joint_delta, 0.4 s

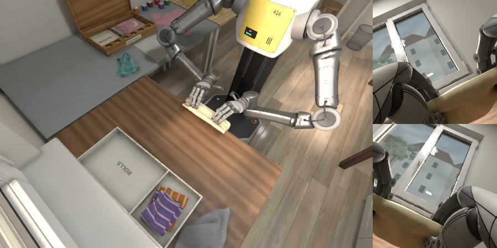R joints 51 39 -101 110 -55 -89 124, 573 -36 70, 84 24 -49, 50 0 87, 9, tips 17 40 133, 25 65 135, 7 65 135, -11 61 132. L joints 38 45 -87 111 -62 -76 121, 573 79 69, 84 -24 -48, -50 0 -87, 9, tips 17 -40 133, 25 -65 135, 6 -63 134, -11 -63 131. Torso joints 679. Base. Camera 1082 261 774, -46 -31 -83, -63 77 6

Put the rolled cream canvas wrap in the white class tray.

R520515521502550538503491t501513496i499490497m500495498r500498500 L530505512500562529497491t501488496i499508497m500502499r500501499 B500500500
